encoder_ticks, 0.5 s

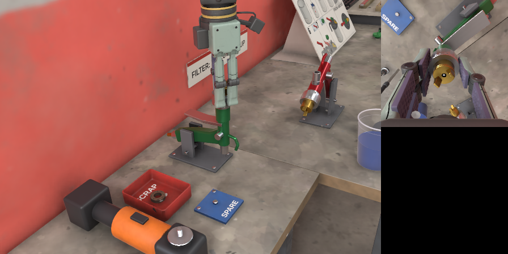R joints 29 115 -89 77 -65 96 163, 782 122 177, 0 0 -100, 92 -39 0, 40. Torso joints 578. Camera 263 567 498, 71 -49 -50, -61 -79 -8
2382,3360,1033,2929,1307,3140,3898,40,578

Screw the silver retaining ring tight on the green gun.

2381,3350,1045,2928,1294,3150,3772,55,578
